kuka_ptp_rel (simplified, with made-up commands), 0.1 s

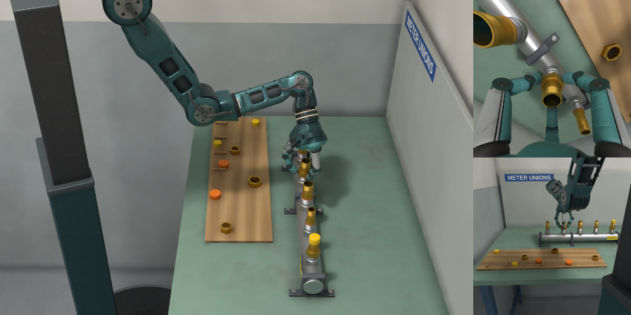R joints 7 22 81 -40 -95 -103, 500 -121 931, 0 0 -100, 0 100 0, 38, tips 0 -28 151, 25 14 152, -22 13 152. Torso joints 811. Base. Camera -158 -1288 1960, 29 75 -60, 93 -36 0

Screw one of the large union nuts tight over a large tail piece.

PTP_REL {A1 0.85, A2 -2.07, A3 2.99, A4 4.06, A5 6.07, A6 -10.55}
GRIP(45.0)
SET_thumb({thumb_x 0.0, thumb_y -1.3, thumb_z 0.0})
SET_index({index_x 1.2, index_y 0.4, index_z -0.2})
